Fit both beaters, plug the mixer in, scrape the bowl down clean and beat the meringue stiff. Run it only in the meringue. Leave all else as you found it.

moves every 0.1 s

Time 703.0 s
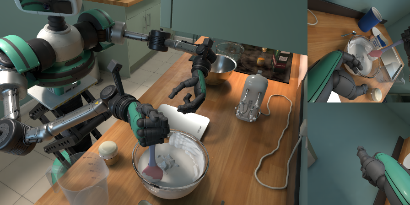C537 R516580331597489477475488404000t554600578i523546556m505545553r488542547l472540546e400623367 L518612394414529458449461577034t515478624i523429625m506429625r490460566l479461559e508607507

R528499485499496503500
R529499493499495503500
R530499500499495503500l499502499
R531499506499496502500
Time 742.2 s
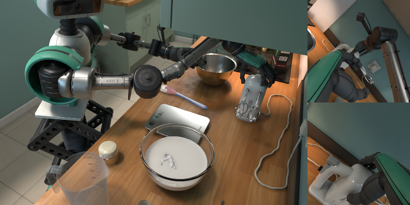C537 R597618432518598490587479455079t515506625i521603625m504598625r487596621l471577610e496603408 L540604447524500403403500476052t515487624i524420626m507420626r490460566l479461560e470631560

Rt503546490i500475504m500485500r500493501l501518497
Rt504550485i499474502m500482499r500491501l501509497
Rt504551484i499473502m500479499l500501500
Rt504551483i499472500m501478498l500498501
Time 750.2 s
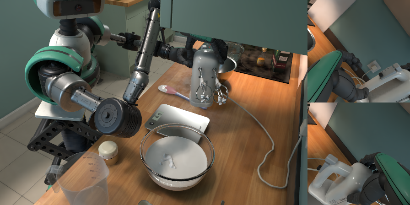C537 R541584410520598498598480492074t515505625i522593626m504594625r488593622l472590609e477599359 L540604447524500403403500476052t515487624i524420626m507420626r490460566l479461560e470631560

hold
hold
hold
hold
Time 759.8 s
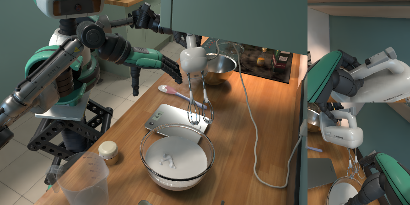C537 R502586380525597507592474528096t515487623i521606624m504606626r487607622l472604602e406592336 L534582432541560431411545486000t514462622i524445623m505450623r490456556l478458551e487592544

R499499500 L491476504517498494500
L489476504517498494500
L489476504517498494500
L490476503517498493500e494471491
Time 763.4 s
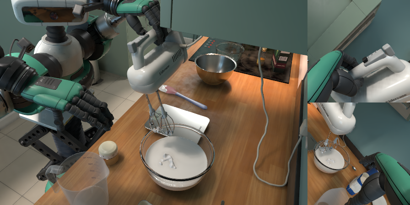C537 R462586341526597499596474494096t515487623i521606624m504606626r487607622l472604602e357593334 L503559388557577471439564548000t514460621i522446622m505451623r490457556l478458551e493559492

hold
hold
hold
hold
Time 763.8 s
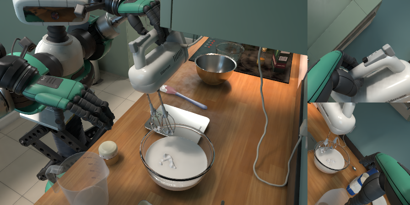C537 R463586342526597498596474494096t515487623i521606624m504606626r487607622l472604602e357593334 L504559389557577471439564548000t514460621i522446622m505451623r490457556l478458551e493560492

hold
hold
hold
L504504500499501501500
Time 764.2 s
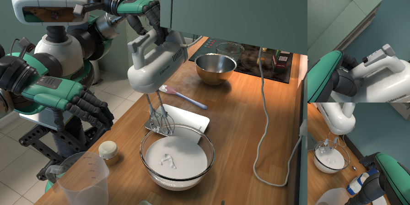C537 R462586342526597498596474494096t515487623i521606624m504606626r487607622l472604602e357593334 L503559388557577471439564548000t514460621i522446622m505451623r490457556l478458551e493559492

L509513497498502501500
L514520495497502502500
R501499501500499500500 L517524494496502502500
R505497502500495497500 L519525494497502503500
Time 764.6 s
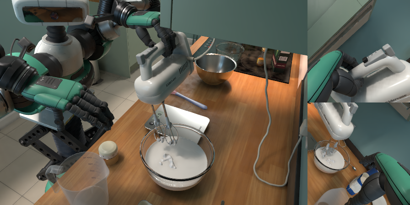C537 R462586342526597499596474495096t515487623i521606624m504606626r487607622l472604602e357593334 L509568386554577467439563547000t514461621i522446622m505450623r490457556l478458551e497566493

R511495503500490494500 L518524493498502503500e508516504
R517493505500485492500 L515520494499501503500e505511502
R521492506500481490500 L512516495499501503500e504509501
R523491506500480489500 L510515495500501504500e503508498
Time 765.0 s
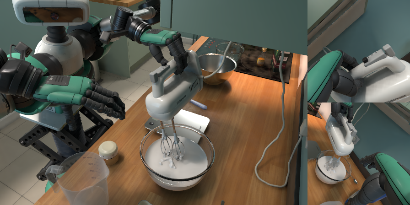C537 R470583344536593505592464515096t515487623i521606624m504606626r487607622l472604602e361594331 L517579382550580465437561548000t514461621i522446622m505451623r490457556l478458551e499572494

R523491505500480489500 L510514495501500504500
R523491506501480489500 L510515495501500504500t506465480i497521489
R524491506501480489500 L511513495501500503500
R526493509500481490500 L509511496501500503500
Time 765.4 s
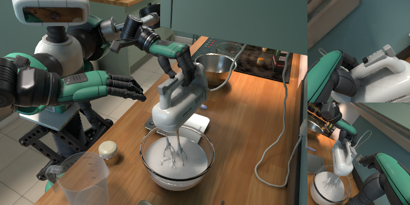C537 R481579346547586518577450540096t515487623i521606624m504606626r487607622l472604602e371595327 L522587380545583467433556550000t514461621i523446622m505450623r490456556l478458551e501576492

R527495512500483491500 L506507497
R524498517500488493500 L502502499500500501500
R520502520500494496500
R515503520 L497496502499500501500
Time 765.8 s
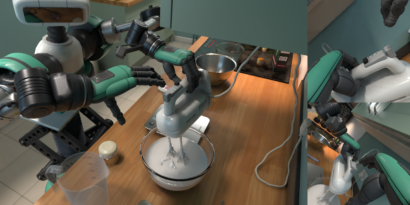C537 R493579353551582527563443553096t515487623i521606624m504606626r487607622l472604602e383596323 L524590379543584468432554550000t514461621i523446622m505450623r490456556l478458551e501577491

R510503516
R505501509
hold
hold
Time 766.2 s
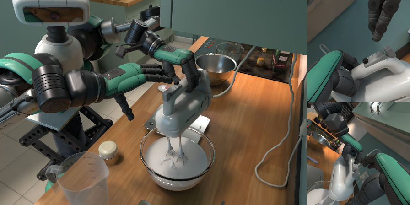C537 R496580357551582527563443553096t515487623i521606624m504606626r487607622l472604602e386596323 L524590379543585468432553550000t514461621i523446622m505450623r490456556l478458551e501577491

R498499501
hold
hold
hold
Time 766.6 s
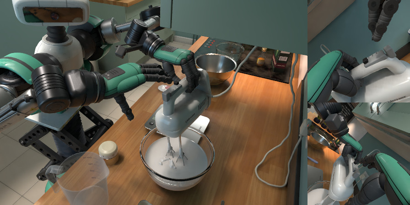C537 R496580357551581527563443553096t515487623i521606624m504606626r487607622l472604602e386596323 L524590379543584468432553550000t514461621i523446622m505450623r490456556l478458551e501577491

hold
hold
R504501506
R510503512499501499500
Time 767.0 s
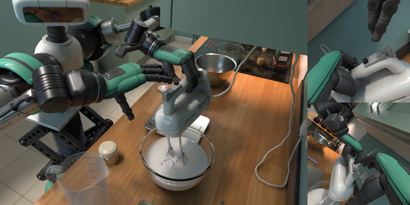C537 R497580358551581527563443553096t515487623i521606624m504606626r487607622l472604602e387596323 L524590379543584468432553550000t514461621i523446622m505450623r490456556l478458551e501577491

R516505517499502498500
R519506520499502498500
R518506520
R514505517500501499500
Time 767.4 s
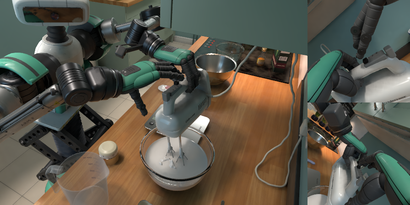C537 R505583365553581525563442553096t515487623i521606624m504606626r487607622l472604602e394597322 L524590379543585468432553550000t514461621i523446622m505450623r490456556l478458551e501577491

R507507510
R501510503
R496508496
R493503492
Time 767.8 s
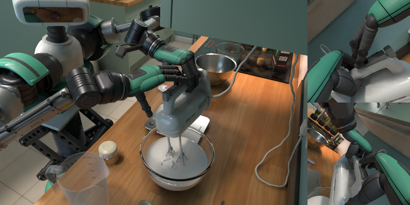C537 R507587367554580525563442552096t515487623i521606624m504607625r487607622l472604602e394597322 L524590379543584468432553550000t514461621i523446622m505450623r490456556l478458551e501577491

R491500491
R490500491
R491499492
R493499494
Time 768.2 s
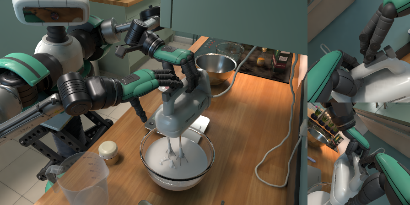C537 R503587363554580525563442552096t515487623i521606624m504607625r487607622l472604602e389597322 L524590379543584468432553550000t514461621i523446622m505450623r490456556l478458551e501577491

R496499497
Rm499499500
R501498502m499498500
R501496503
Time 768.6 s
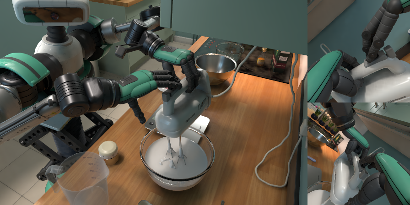C537 R503587362554581525563442552096t515487623i521606624m504607625r487607622l472604602e389597322 L524590379543584468432553550000t514461621i523446622m505450623r490456556l478458551e501577491

R499490502m500498500
R495484499
R488483492m501500500 Lt508465480
R481485483
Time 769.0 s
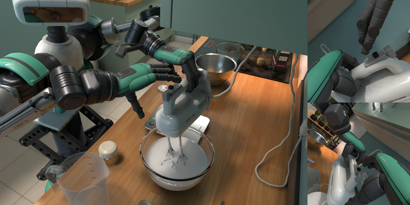C537 R501582361554581525563442552096t515487623i521606624m504606625r487607622l472604602e389597322 L524590379543585468432553550000t514461621i523446622m505450623r490456556l478458551e501577491

R477488476m500501500
R475491474
R478493477
R483495483
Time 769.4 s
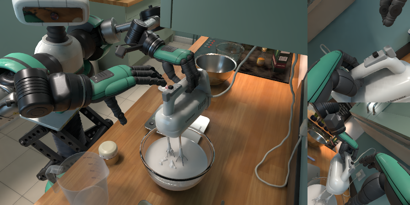C537 R491578350554580525563442552096t515487623i521606624m504606625r487607622l472604602e380596324 L523590379543584468432553550000t514461621i523446622m505450623r490457556l478458551e501577491

R490497491
hold
hold
R499499501
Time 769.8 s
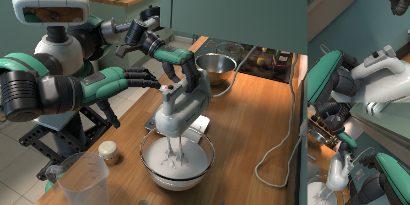C537 R489577348554580525563442552096t515487623i521606624m504606625r487607622l472604602e378595324 L524590379543585468432553550000t514461621i523446622m505450623r490457556l478458551e501577491

hold
hold
hold
hold
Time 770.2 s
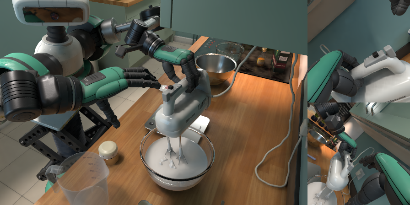C537 R489577348554581525563442552096t515487623i521606624m504606625r487607622l472604602e378595324 L524590379543584468432553550000t514461621i523446622m505450623r490457556l478458551e501577491

hold
hold
hold
hold
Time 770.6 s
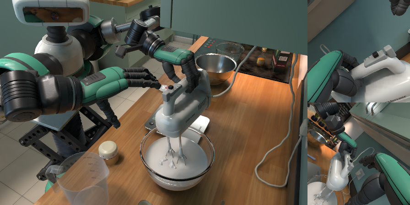C537 R489577348554581525563442552096t515487623i521606624m504606625r487607622l472604602e378595324 L524590379543584468432553550000t514461621i523446622m505450623r490457556l478458551e501577491

hold
hold
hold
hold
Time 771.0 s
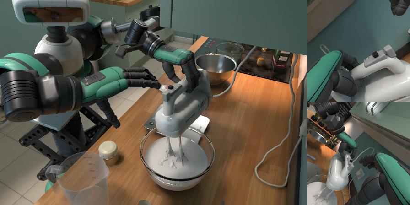C537 R489577348554581525563442552096t515487623i521606624m504606625r487607622l472604602e378595324 L524590379543585468432553550000t514461621i523446622m505450623r490457556l478458551e501577491

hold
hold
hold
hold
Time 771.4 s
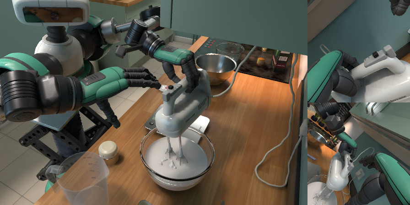C537 R489577348554581525563442552096t515487623i521606624m504606625r487607622l472604602e378595324 L524590379543585468432553550000t514461621i523446622m505450623r490457556l478458551e501577491

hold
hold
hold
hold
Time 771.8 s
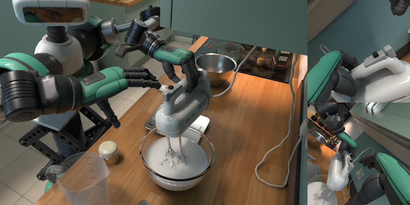C537 R489577348554581525563442552096t515487623i521606624m504606625r487607622l472604602e378595324 L524590379543585468432553550000t514461621i523446622m505450623r490457556l478458551e501577491

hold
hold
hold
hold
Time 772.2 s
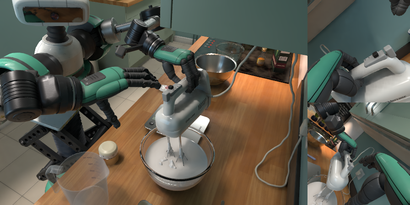C537 R489577348554581525563442552096t515487623i521606624m504606625r487607622l472604602e378595324 L524590379543585468432553550000t514461621i523446622m505450623r490457556l478458551e501577491

L497496496499499502500
L497496492499497503500
L502496493
L508496498
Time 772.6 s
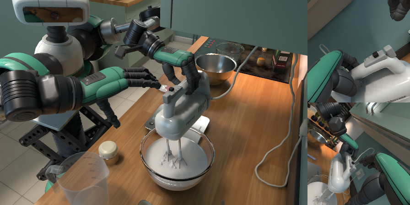C537 R489577348554581525563442552096t515487623i521606624m504606625r487607622l472604602e378595324 L524590376542586469429552548000t514461621i523446622m505450623r490457556l478458551e500577487

L514496508e501499507
L516496516e502499515
L511495522i496521488
L501497522
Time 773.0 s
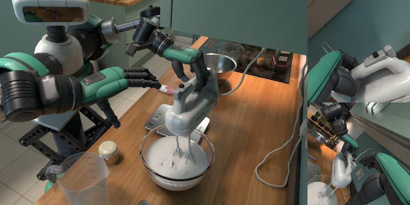C537 R489577348554581525563442552096t515487623i521606624m504606625r487607622l472604602e378595324 L530590381542585469429552548000t514461621i523446622m505450623r490457556l478458551e501578493

L492496518
L486496512
L481496504
L479496497
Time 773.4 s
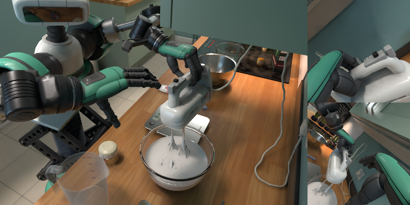C537 R489577348554581525563442552096t515487623i521606624m504606625r487607622l472604602e378595324 L526590386542585469429552548000t514461621i522447622m505451623r490457556l478458551e502578497

L477496488
L479496482e496493480
L483496478e495493477
L489497478e495495478
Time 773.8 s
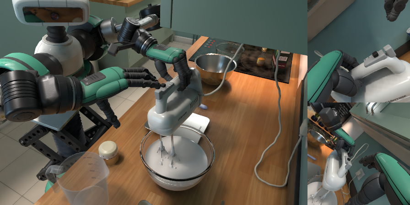C537 R489577348554581525563442552096t515487623i521606624m504606625r487607622l472604602e378595324 L518590379542586469429552548000t514461621i522447622m505451623r490457556l478458551e500576489

L497496480e495497479
L504496484e496498485
L511497491
L516496498
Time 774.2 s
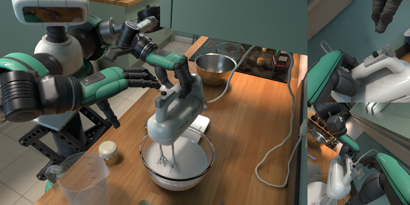C537 R489577348554581525563442552096t515487623i521606624m504606625r487607622l472604602e378595324 L519590372542586469429552548000t514461621i522447622m505451623r490457556l478458551e499575483

L519497506
L519496514
L517496520
L513496524
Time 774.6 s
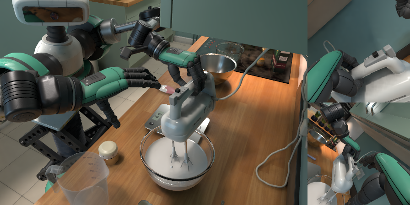C537 R489577348554581525563442552096t515487623i521606624m504606625r487607622l472604602e378595324 L528590376542585469429552548000t514461621i522447622m505451623r490457556l478458551e501577488

L507496525
L500496523e503500522
L492496518e500497516
L486496512e499495511
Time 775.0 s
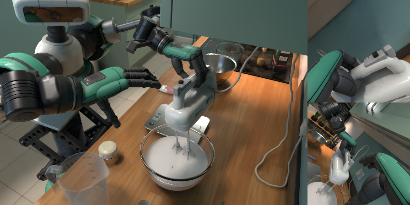C537 R489577348554581525563442552096t515487623i521606624m504606625r487607622l472604602e378595324 L529590385542585469429552548000t514461621i522447622m505451623r490457556l478458551e502578497

L481496504
L478496497
L477497488
L479496482
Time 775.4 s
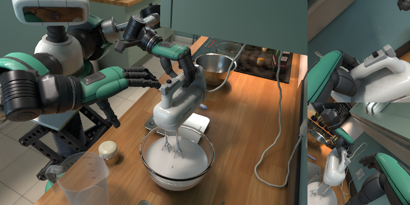C537 R489577348554581525563442552096t515487623i521606624m504606625r487607622l472604602e378595324 L521590384542585469429552548000t514461621i522447622m505451623r490457556l478458551e501577495

L484496478
L489496478
L497496480
L504496484e496498485
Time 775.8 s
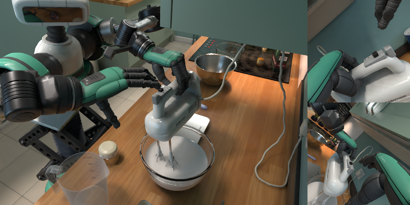C537 R489577348554581525563442552096t515487623i521606624m504606625r487607622l472604602e378595324 L517590374542586469429552548000t514461621i522447622m505451623r490457556l478458551e499576485

L511497491e498499493
L515496498t506465480i497520489e500500499
L518496506e502501506
L519496513
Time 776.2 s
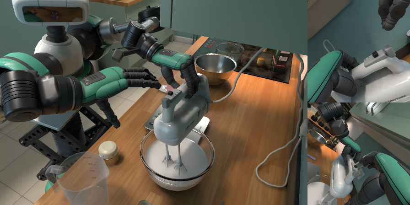C537 R489577348554580525563442552096t515487623i521606624m504606625r487607622l472604602e378595324 L523590372542585469429552548000t514461621i522447622m505451623r490457556l478458551e499576484

L518497520
L514496524
L507496525
L500496523
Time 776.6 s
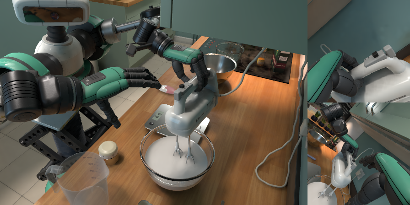C537 R489577348554581525563442552096t515487623i521606624m504606625r487607622l472604602e378595324 L530590381542585469429552548000t514461621i522447622m505451623r490457556l478458551e501578493

L492496518
L486496513e499496511
L481496504e498493503
L478496497
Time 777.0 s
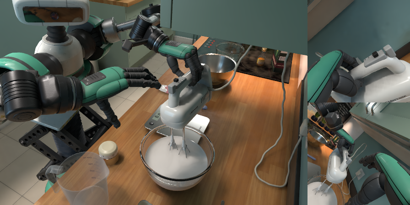C537 R489577348554581525563442552096t515487623i521606624m504606625r487607622l472604602e378595324 L526590387542585469429552548000t514461621i522447622m505451623r490456556l478458551e502577498

L477497488
L479497482
L484496478
L489496478
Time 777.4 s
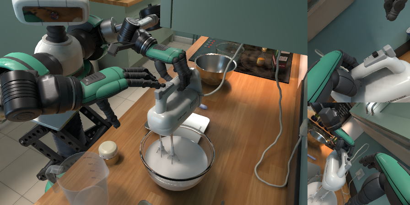C537 R489577348554581525563442552096t515487623i521606624m504606625r487607622l472604602e378595324 L518590379542585469429552548000t514461621i522447622m505451623r490456556l478458551e500576489

L497496480e495496481
L503496483e495496483
L511496491e498499493
L516496498
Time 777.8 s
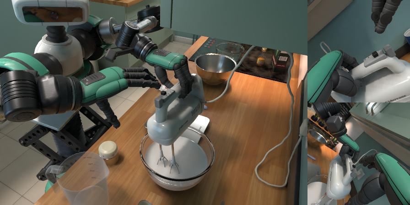C537 R489577348554580525563442552096t515487623i521606624m504606625r487607622l472604602e378595324 L519590371542586469429552548000t514461621i522447622m505451623r490456556l478458551e499575483

L519497507
L519496514
L517496520
L513496524
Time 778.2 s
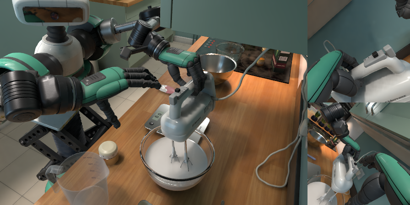C537 R489577348554581525563442552096t515487623i521606624m504606625r487607622l472604602e378595324 L528590376542585469429552548000t514461621i522447622m505451623r490456556l478458551e500577488

L507496525
L500496523e502500523
L493496518e500497516
L486496512e500498510
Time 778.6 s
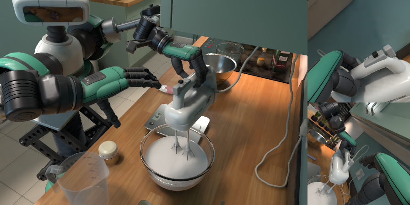C537 R489577348554581525563442552096t515487623i521606624m504606625r487607622l472604602e378595324 L529590385542585469429552548000t514461621i522447622m505451623r490456556l478458551e502578497

L481497504e499497501
L478496496e498494494
L477496488e497493486
L479496483
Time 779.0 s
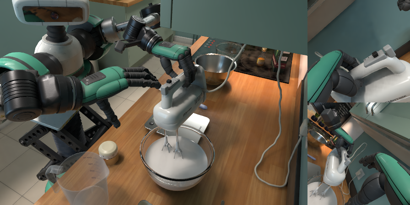C537 R489577348554581525563442552096t515487623i521606624m504606625r487607622l472604602e378595324 L521590384542585469429552548000t514461621i522447622m505451623r490456556l478458551e501576495

L484497479
L490497478
L497496479
L503496483
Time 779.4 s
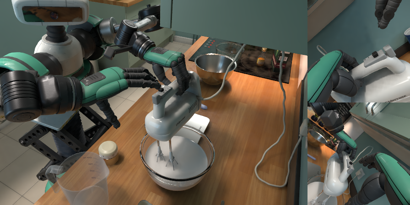C537 R489577348554581525563442552096t515487623i521606624m504606625r487607622l472604602e378595324 L517590374542586469429552548000t514461621i522447622m505451623r490456556l478458551e499575485

L510496491
L516496498
L519496507e502500509
L519496514
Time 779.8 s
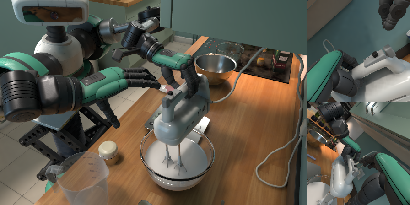C537 R489577348554581525563442552096t515487623i521606624m504606625r487607622l472604602e378595324 L523590372542586469429552548000t514461621i522447622m505451623r490456556l478458551e499576484

L517496520
L513496523
L507496525
L501496523
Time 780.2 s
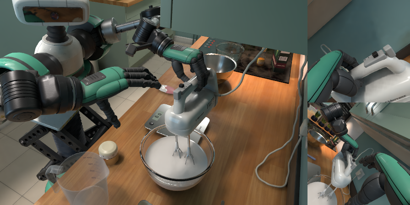C537 R489577348554581525563442552096t515487623i521606624m504606625r487607622l472604602e378595324 L530590381542585469429552548000t514461621i522447622m505451623r490456556l478458551e501578493

L498496514
hold
hold
hold
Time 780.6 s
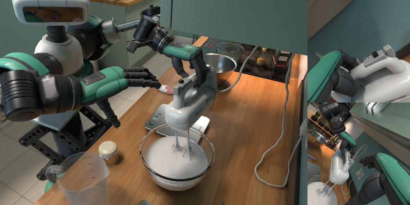C537 R489577348554581525563442552096t515487623i521606624m504606625r487607622l472604602e378595324 L530590384542585469429552548000t514461621i522447622m505451623r490456556l478458551e502578496

Lt506465481i497519490
hold
hold
hold
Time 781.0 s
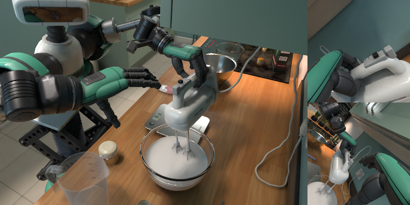C537 R489577348554581525563442552096t515487623i521606624m504606625r487607622l472604602e378595324 L530590384542585469429552548000t513461621i523447622m505451623r490456556l478458551e502578496

L497496502t506465480i496518491
L493497505500500501500e499496504
L487497508501500501500e498493507
L482496505
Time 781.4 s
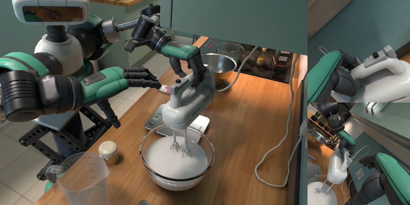C537 R489577348554581525563442552096t515487623i521606624m504606625r487607622l472604602e378595324 L528590386541586470429551549000t513461621i523447622m505451623r490456556l478458551e501577497

L478497498
L478496488
L479496482
L484496478
